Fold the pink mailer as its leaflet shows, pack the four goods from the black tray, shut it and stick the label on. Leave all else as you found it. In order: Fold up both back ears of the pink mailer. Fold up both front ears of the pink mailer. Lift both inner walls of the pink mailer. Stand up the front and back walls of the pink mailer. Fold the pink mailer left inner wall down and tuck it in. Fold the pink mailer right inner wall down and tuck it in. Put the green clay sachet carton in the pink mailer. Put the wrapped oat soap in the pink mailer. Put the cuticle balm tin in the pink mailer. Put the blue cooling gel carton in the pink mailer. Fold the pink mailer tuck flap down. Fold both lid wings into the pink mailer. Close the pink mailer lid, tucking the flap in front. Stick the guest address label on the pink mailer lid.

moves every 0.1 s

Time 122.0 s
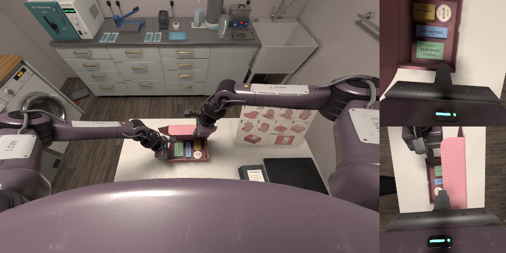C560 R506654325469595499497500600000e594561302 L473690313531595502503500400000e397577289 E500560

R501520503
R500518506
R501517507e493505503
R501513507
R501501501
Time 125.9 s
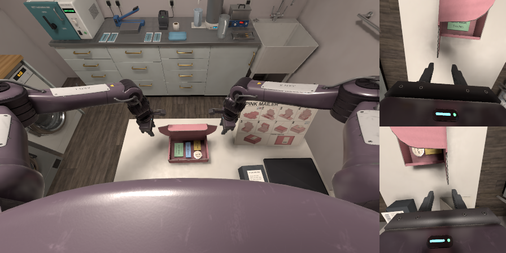C560 R545665340496600500497500600045e598560298 L450665336504600500503500400045e397560294 E500560

R496499526500499500500 L501499524
R493500525 L504500524
R491500518 L507500518
R491499508 L508499508
R492498500 L508498500
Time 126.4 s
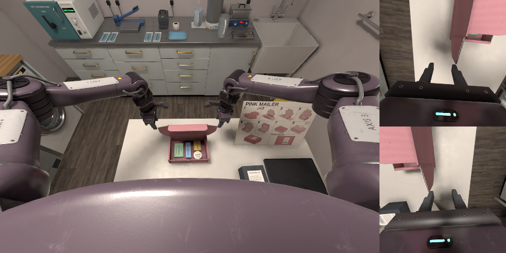C560 R541666350496600500496500600045e589561302 L453665346504600500503500400045e404561298 E500560

R494498497 L507498497
R495499497 L506499497
R496500496 L505500497
R495501494 L506501495
R494501492 L507502492
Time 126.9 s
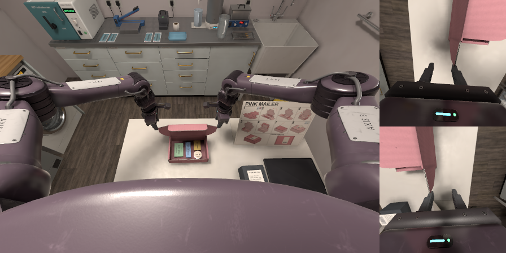C560 R540666349497600500495500600045e589561304 L454665346502600500503500400045e405561300 E500560

R493502490 L508503491500499499500
R494503491 L508503491
R494503491e499500501 L508503492
R495503492 L508502494e501500501
R495503494 L508502495
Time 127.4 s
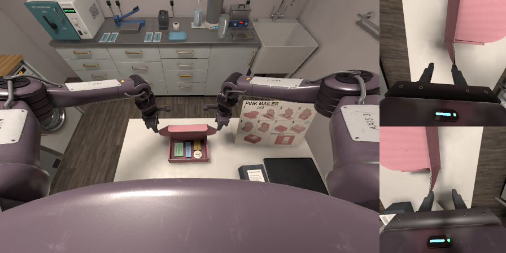C560 R539665345498600500495500600045e590560304 L455666342502600500503500400046e404561300 E500560

R495502494 L507501495
R495502492500502502500 L507500493
R494502489 L509500491501498498500
R492501487501501501500 L510500489
R490501487 L512499487
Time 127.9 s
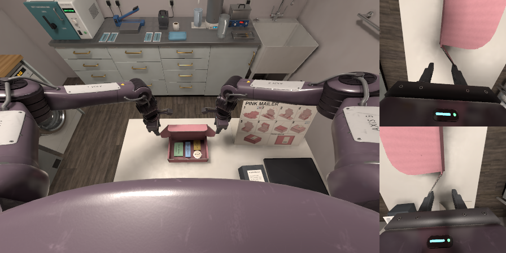C560 R537666340497600499496500600045e591560302 L457666337503600500505500400045e403561298 E500560

R488500487501502501500 L513499488
R486500489 L514498490
R484500491 L516498491500499500500
R482499493 L518498494
R481499494500501500500 L519498496500499499500
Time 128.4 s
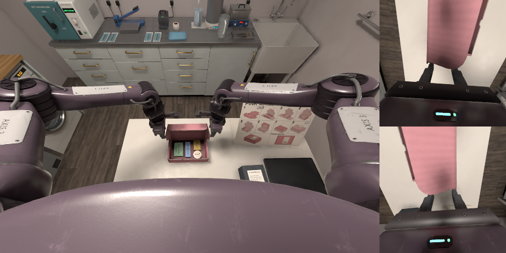C560 R529665336497600500498500600045e589562303 L466665333503600500506500400045e406562300 E500560

R483499495 L517498497
R486498496 L513498497
R491498497 L509499497
R490498497 L510499498
hold
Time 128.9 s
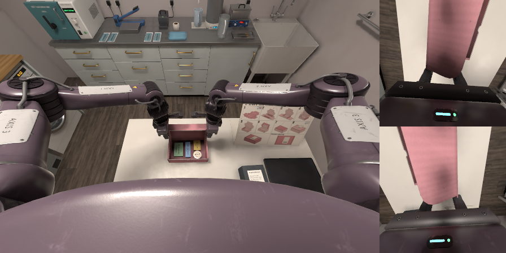C560 R526665335498600500500500600045e586563305 L469665332502600501508500400045e409563301 E500560

R490498498
hold
hold
hold
R490499495 L509499495
R490499491 L509500491
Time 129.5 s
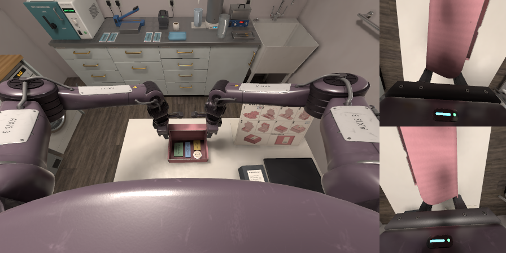C560 R526665334498600500501500600045e586563304 L469665332502600501509500400046e408563301 E500560

R491500486 L510501486
R491501482 L510502482
R491503478 L510503478e502501501
R491505475e501503499 L510505475
R492508472e501503499 L510509472
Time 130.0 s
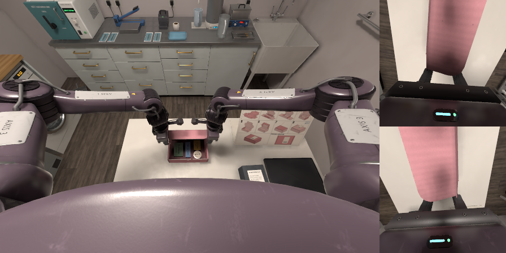C560 R526667327498600501501499600046e590564303 L469666325502600501509501400046e406564300 E500560

R493512469 L509512470
R494517468 L508516469
R495520470 L508520470
R496523472 L508522474
R496523476 L507523478
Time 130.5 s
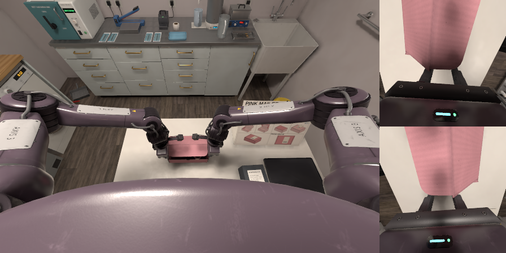C560 R527677311498600501500499600045e592570300 L470677308503600501508501400045e404570297 E500560

R496523480 L506522482
R496521485 L506519485
R496515489 L506514490
R496508493 L506507494
R496499498 L505498499
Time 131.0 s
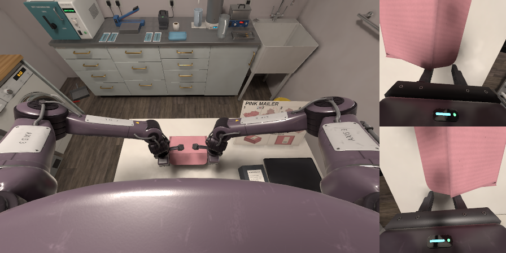C560 R527686305497600500500500600045e591575298 L470686302503600500508500400045e405576295 E500560

R496491502 L504490504
R495486506 L504485507e503490506
R495484507e498490505 L504483508
R495486507e499491504 L504485507
R496489506e499493503 L503489505
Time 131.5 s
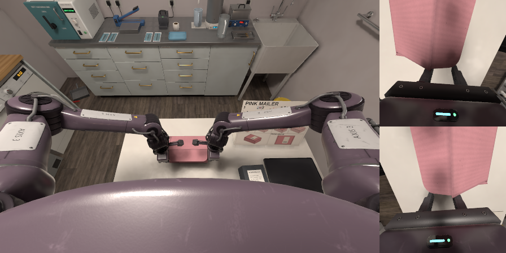C560 R527680308497600500500500600045e592572299 L470680305503600500508500400045e404572297 E500560

R499492503e500494502 L501492504
R502495502500499501497 L497494502
R509496503500499501500 L491491502
R514498508501499502485 L487485503501501499508
R512503519501499504500 L489472510502501497500
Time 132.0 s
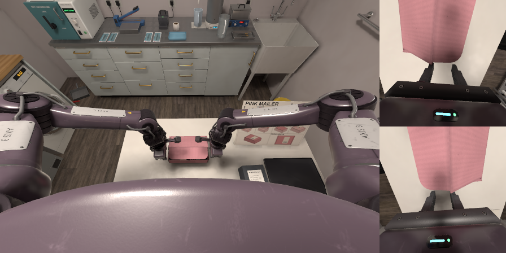C560 R530678311495600500499500600030e596569298 L467674308505600501506501400045e400568295 E500560

R508507531500499505487 L495461516503501495514
R505510537499499506500 L503457520503501494500
R503512540500499507491 L511460520503501495508
R503515539500499507500 L528473517503501496500e513490513
R502517536500499507500e484508507 L543487512502500497500e529498524
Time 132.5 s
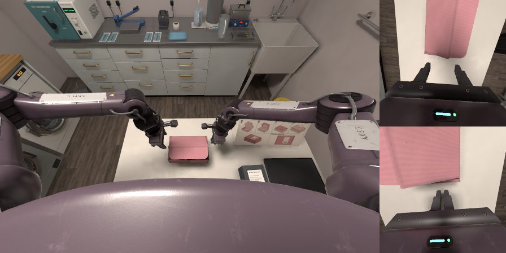C560 R533684331484599499497501600007e595571298 L472654318514599507505506400062e396559294 E500560

R500517531501499506500 L547496509502500499500
R499517527501500504493 L544499507502500499500
R497515521500500504500 L537499505
R496511516500500503500 L529499503501500499500
R498508511501501502500 L520499501501500499500
